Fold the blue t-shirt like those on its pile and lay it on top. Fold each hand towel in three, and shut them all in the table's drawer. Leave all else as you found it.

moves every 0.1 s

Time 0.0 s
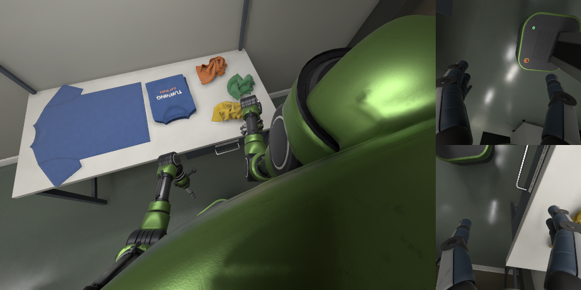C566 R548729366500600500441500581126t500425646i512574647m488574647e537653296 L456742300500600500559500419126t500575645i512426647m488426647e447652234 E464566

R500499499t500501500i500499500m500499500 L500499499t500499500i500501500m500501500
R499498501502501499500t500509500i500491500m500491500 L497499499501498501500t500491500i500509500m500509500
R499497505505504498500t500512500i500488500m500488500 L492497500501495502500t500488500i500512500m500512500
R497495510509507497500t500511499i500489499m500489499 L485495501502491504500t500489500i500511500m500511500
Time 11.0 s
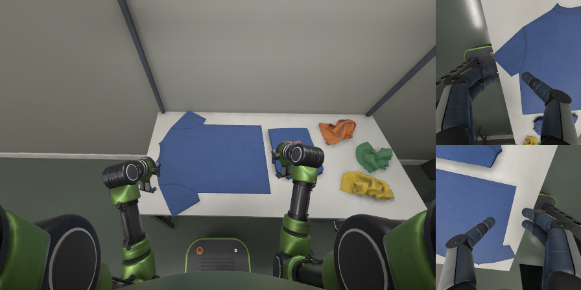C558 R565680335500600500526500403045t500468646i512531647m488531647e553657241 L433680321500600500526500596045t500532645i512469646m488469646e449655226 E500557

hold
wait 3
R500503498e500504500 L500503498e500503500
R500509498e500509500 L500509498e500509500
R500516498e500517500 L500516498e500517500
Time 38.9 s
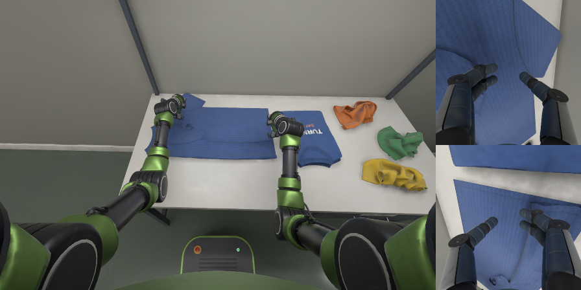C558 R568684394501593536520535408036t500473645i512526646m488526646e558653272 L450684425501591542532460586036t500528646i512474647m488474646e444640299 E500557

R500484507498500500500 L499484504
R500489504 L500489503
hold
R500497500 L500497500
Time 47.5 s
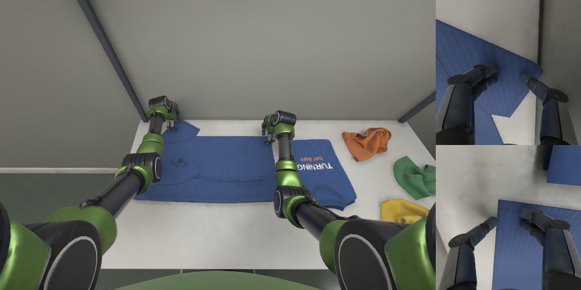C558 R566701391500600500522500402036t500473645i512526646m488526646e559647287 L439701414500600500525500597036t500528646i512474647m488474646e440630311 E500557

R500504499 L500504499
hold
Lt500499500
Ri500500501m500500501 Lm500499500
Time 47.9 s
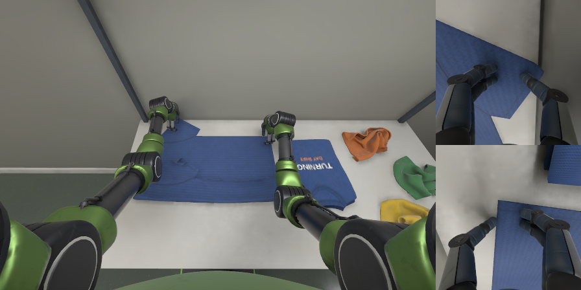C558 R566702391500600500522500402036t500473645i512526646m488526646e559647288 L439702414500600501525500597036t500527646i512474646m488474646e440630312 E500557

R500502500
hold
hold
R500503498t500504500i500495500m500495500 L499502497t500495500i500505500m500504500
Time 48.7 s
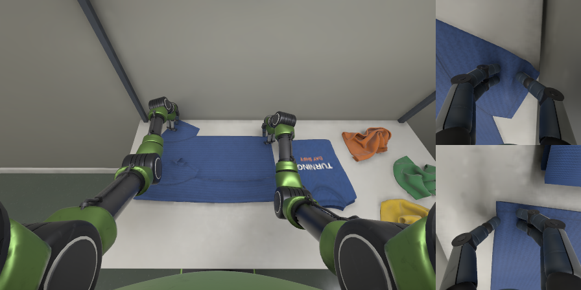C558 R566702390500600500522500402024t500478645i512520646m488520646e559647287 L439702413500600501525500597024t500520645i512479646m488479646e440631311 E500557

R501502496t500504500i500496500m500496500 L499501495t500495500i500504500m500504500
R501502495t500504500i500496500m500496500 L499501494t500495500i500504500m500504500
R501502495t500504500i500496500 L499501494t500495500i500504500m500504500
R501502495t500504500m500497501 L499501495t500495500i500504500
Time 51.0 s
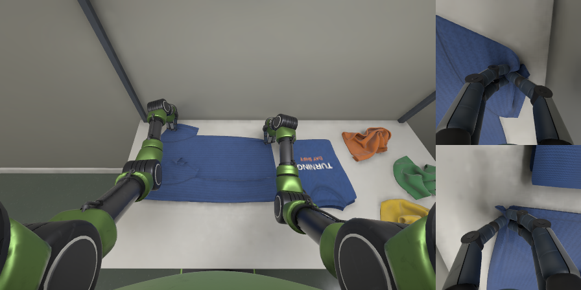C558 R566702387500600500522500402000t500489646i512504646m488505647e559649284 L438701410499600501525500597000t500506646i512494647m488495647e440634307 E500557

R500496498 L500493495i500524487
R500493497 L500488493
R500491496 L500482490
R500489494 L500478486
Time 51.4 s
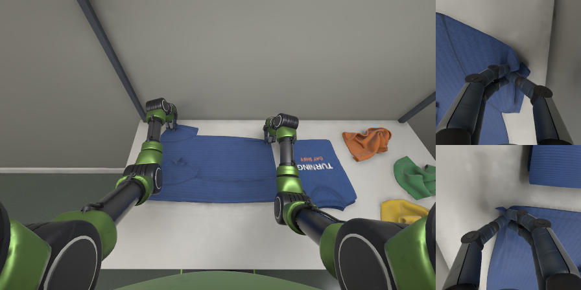C558 R566700386500600500522500402000t500489646i512504646m488505647e559649283 L438698407500600501525500597000t500506646i512494647m488495647e440636304 E500557

R500487492 L500474484
R500487491 L500474482
R500487491 L500474481
R500488490 L500476479
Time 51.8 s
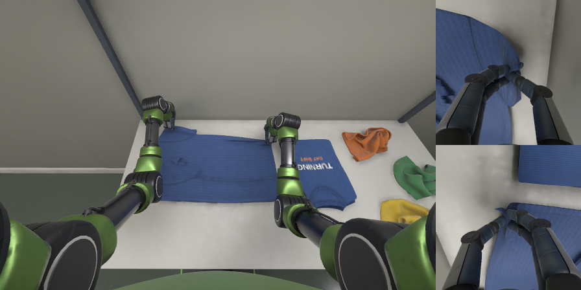C558 R566696383500600500522500402000t500489646i512504646m488505647e559650281 L438689402499600501525499597000t500506646i512494647m488495647e440640299 E500557

R500488490 L500476477
R500489489 L500478476
R500490488 L500479475
R500490487501500500500 L500480474500500500500
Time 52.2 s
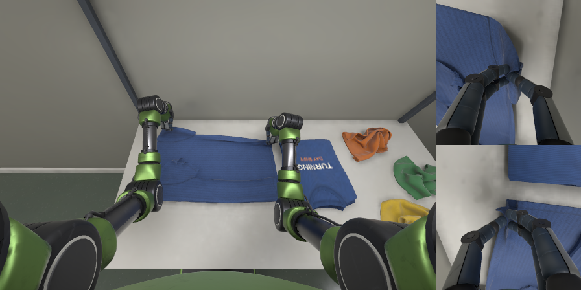C558 R566692380500600500522500402000t500489646i512504646m488505647e559651278 L438682394500600501525499597000t500506646i512494647m488495647e440644293 E500557

R500491487502500500500 L500482472501500500500
R500492487503500500500 L500484471503500500500
R500493486504500500500 L499485470504500500500
R500493485506500500500 L500487469506501500500
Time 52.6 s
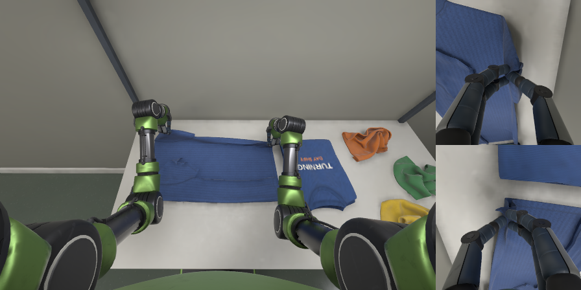C558 R566689376500600504522504403000t500489646i512504646m488505647e558653273 L438676385499600505525495597000t500506646i512494647m488495647e441649284 E500557

R500495484507500500500 L500489468506501500500
R500496484508500500500 L500492467507501500500
R500497484508500500500 L500495467508501500500
R500499484509500500500 L500498467509501500500
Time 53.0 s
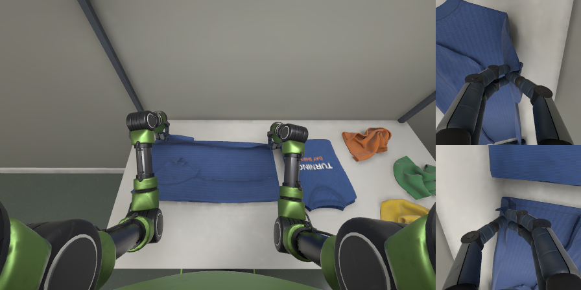C558 R566688371500599513522513403000t500489646i512504646m488505647e557655265 L438674374500599514526487596000t500506646i512494647m488495647e441653272 E500557

R500500483509500500500 L500500467509501500500
R500501483510500500500 L500502467510501500500
R500502483511500500500 L500504467510501500500
R500503484511500500500 L500507467510501500500
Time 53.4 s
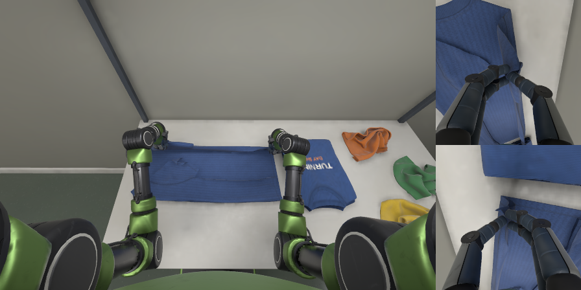C558 R566689366500597525522524406000t500489646i512504646m488505647e556657254 L438675364500597525527476593000t500506646i512494647m488495647e443657256 E500557

R500504484511500500500 L500509468510501500500
R500506485510500500500 L500512469510501501500
R500507485510500500500 L500514470510501501500
R500508486510500500500 L500516471510501500500
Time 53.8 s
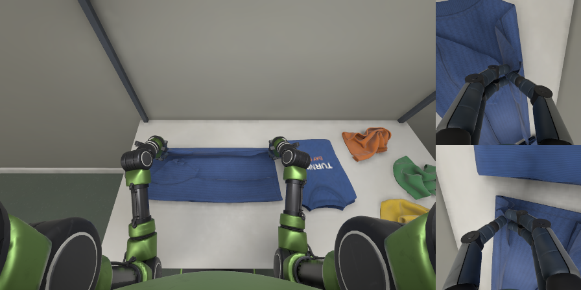C558 R566690362500594535522534409000t500489646i512504646m488505646e554657243 L438678355500594535529467590000t500506646i512494647m488495647e445657238 E500557

R500508487510500500500 L499518472510501500500
R500510488509500500500 L499520474509500500500
R500511488508500500500 L499522475508500500500
R500512489506500500500 L500524477506500500500
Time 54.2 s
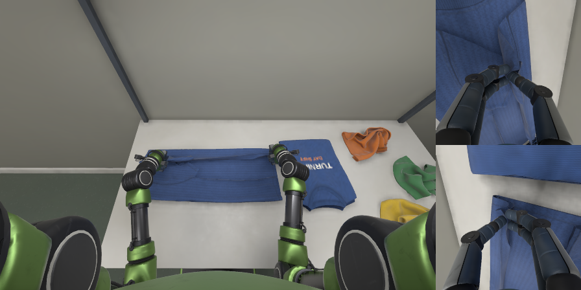C558 R566694359500589545522544413000t500489646i512504646m488505646e552657234 L437684347500589545529457586000t500506646i512494647m488495647e448654223 E500557

R500512490505501500500 L500525479505501500500
R500510492504501500500 L500523482504501500500
R500509494503501500500 L500521486
R500507496502500500500 L500516490502500500500
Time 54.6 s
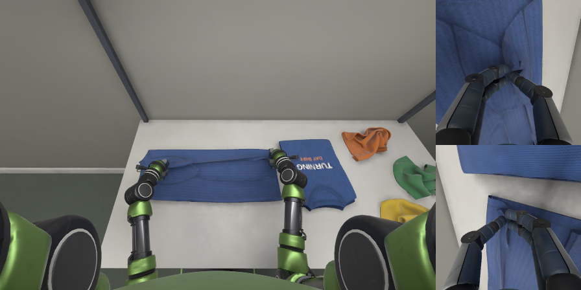C558 R566698356500587549522548415000t500489646i512503646m488505646e551656230 L437693340501587549530453583000t500506646i512494647m488495647e451652215 E500557

R500506497 L500512493
L500507496
L500503497
hold
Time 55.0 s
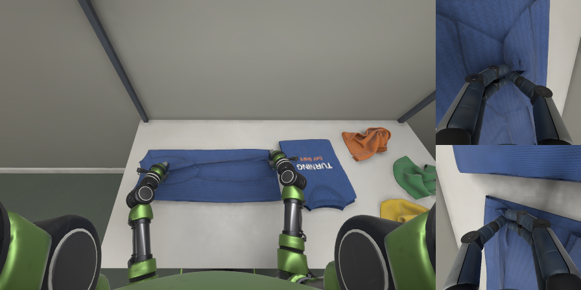C558 R566699356500587550522549415000t500489646i512503646m488505646e550656229 L437696339500587550530452583000t500506646i512494647m488495647e452651213 E500557

hold
hold
R500500497 L500501497
R500500495 L500501495
R500500493 L500502493
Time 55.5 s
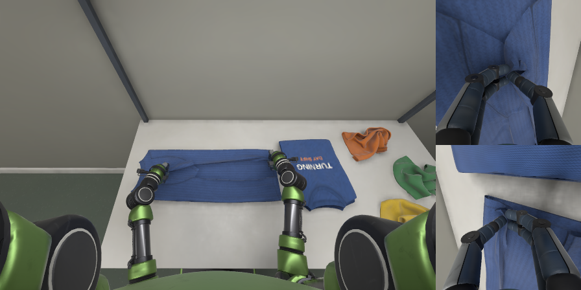C558 R566699355500587550522549415000t500489646i512504646m488505646e550656228 L437696338501587550530452583000t500506646i512494647m488495647e452651212 E500557

R500500492 L500501494
R500500492
R500500493
hold
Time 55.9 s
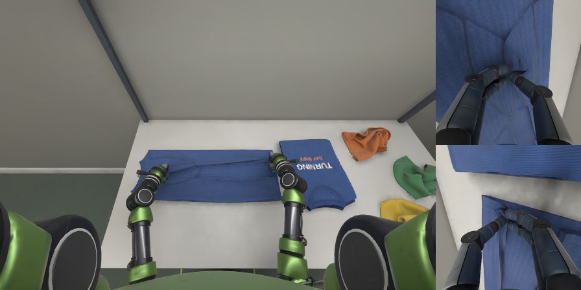C558 R566699353500587550522549415000t500489646i512504646m488505646e550655226 L437696337500587550530452583000t500506646i512494647m488495647e452650211 E500557

L500500499
hold
hold
R500499499
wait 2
R500499500497500500500t500527484i500484491m500482490 L500499500496500500500t500476485i500519490m500518490
R500499500491500500500t500510493i500500497m500498496 L500499500491500500500t500494494i500503496m500501496
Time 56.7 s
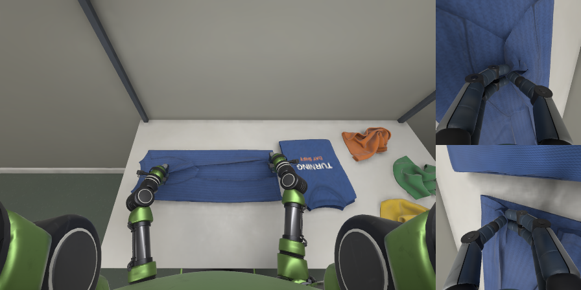C558 R566699352500587549522548415000t500489646i512504646m488505646e549655226 L438697337501587549530453583000t500506646i512494647m488495647e452650211 E500557

R500499501486500500500t500490499i500517501m500516500 L500498501486500501500t500514499i500485499m500485499
R500498501483500500500t500484500i500521501m500520501 L499498501483500500500t500521500i500480500m500479500
R500498502482500500500t500481501i500520501m500520501 L499497501482500500500t500522501i500479501m500479501
R501497502482500500500t500490500i500510500m500510500 L499497501482500500500t500511501i500489501m500489501
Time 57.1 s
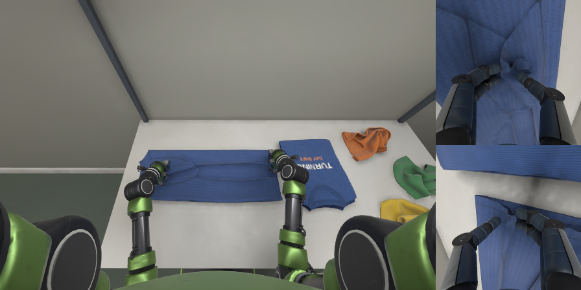C558 R566699352500593536522535409024t500478645i512520646m488520646e552656233 L438696337500593536530466589024t500521645i512480646m488481646e450653218 E500557

R501497501482500500500t500497500m500504500 L500497501482500500500i500497501
R501497500482500500500 L500498501482500500500
R500498501482500500500 L500498501482500500500t500499500i500501500
R500498501482500500500 L500498501482500500500
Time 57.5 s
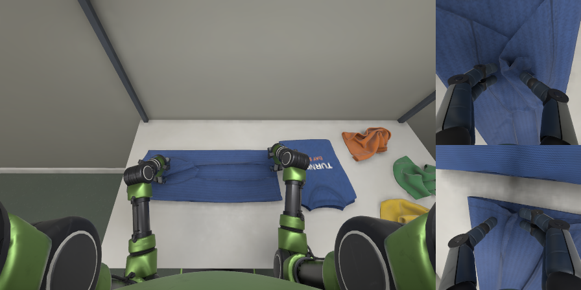C558 R566699352500599513522513403037t500472645i512526646m488527646e554657244 L437696337500599513530488595037t500528645i512474647m488473646e447656229 E500557

R500499501482500500500 L500498501482500500500m500501500
R500498501482500500500 L500499501482500500500
R500499500486500500500 L500499501486500500500
R500499500491500500500
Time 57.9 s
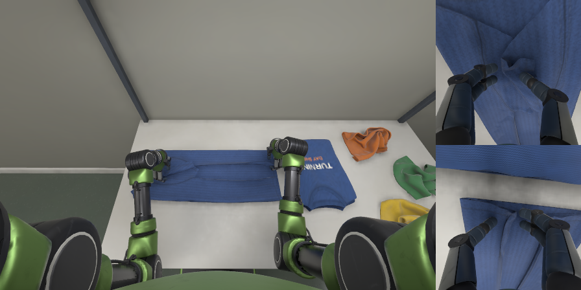C558 R566699352500600493522493403037t500472645i512526646m488527646e556657255 L437696337500600493530507595036t500527645i512474647m488474646e445657241 E500557

hold
L500499499499500500500
hold
hold
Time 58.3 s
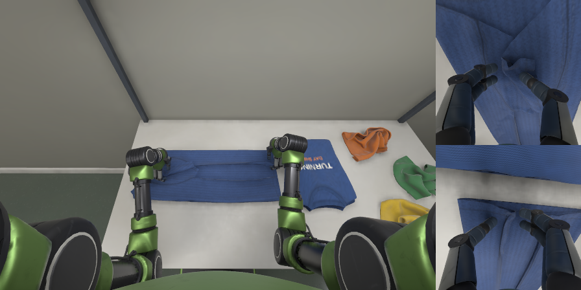C558 R566698352500599489522490403037t500472645i512526646m488527646e556656257 L437696337500599490530510595036t500527645i512474647m488474646e444657243 E500557

hold
hold
R500499500
hold
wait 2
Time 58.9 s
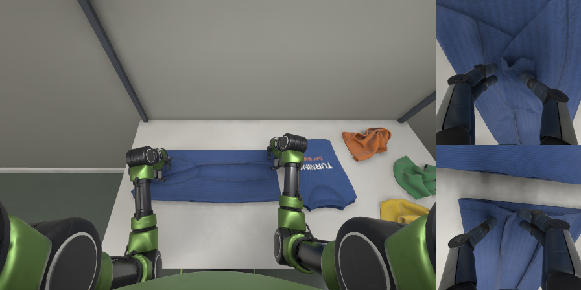C558 R566698352500599489522490403037t500472645i512526646m488527646e556656257 L437696337500599490530510595036t500527645i512474647m488474646e444657243 E500557

R500491500501500499500t500498500i500502500m500502500 L499492506502502502500t500502500i500497500m500497500
R500481501502499499500 L498483512504505504500
R500472502503499499500 L497474518506510507500t500502500i500498500
R501469502504498499500 L496470520508515509500
